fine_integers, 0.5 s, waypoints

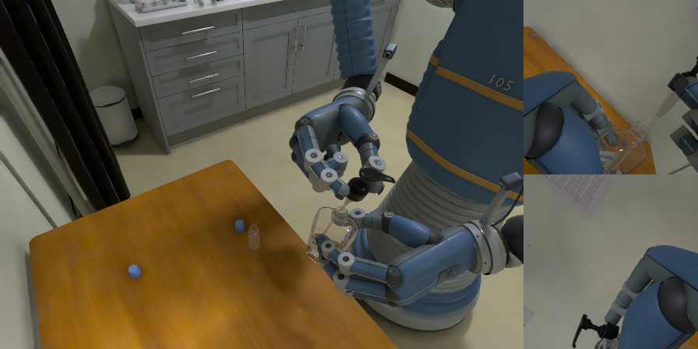R 729 71 348, 37 93 -7, 93 -37 1, 13, tips 28 48 198, 29 100 200, 11 72 101, -18 69 90. L 720 60 199, 33 -92 -22, -92 -36 12, 39, tips 27 -40 198, 36 -105 199, 8 -104 199, -22 -102 193. Camera 1026 271 679, -40 -61 -69, -84 55 0
72889,7118,34820,-15338,-10585,-14495,1275,2784,4756,19780,2857,10034,19993,1142,7208,10121,-1837,6865,8994,72005,6004,19873,16875,-10375,12434,3899,2691,-4002,19780,3600,-10539,19929,759,-10442,19933,-2222,-10192,19327

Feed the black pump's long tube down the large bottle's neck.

72319,5721,31528,-16274,-11208,-13754,0,2885,5369,19666,2965,9467,19866,1140,7215,10150,-1835,6869,8985,72452,7210,19876,17778,-11911,12550,2415,2746,-6235,19264,3585,-9157,19546,807,-9784,19731,-2117,-9830,19267
